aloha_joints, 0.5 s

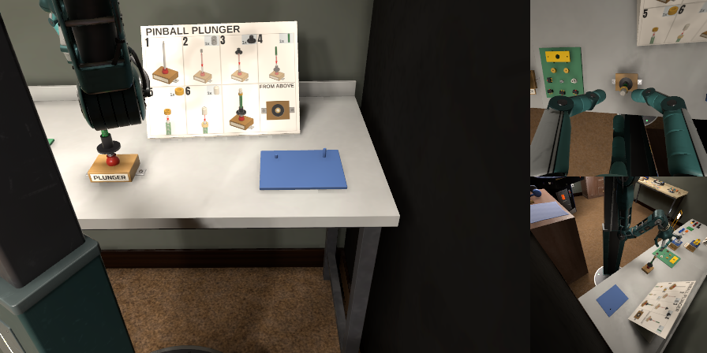R joints -51 1 143 27 -96 151, 244 294 303, 12 23 -97, 5 -97 -22, 45, tips 0 -31 152, 27 15 153, -27 15 153. Torso joints 845. Base. Camera -256 -487 585, 67 46 -58, 55 -84 -2
[-0.891, 0.015, 2.502, 0.474, -1.670, 2.636, 0.30, 0.000, -0.031, 0.152, 0.027, 0.015, 0.153, -0.027, 0.015, 0.153, 0.845, 0.000, 0.000, 0.000]

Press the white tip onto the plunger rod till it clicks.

done
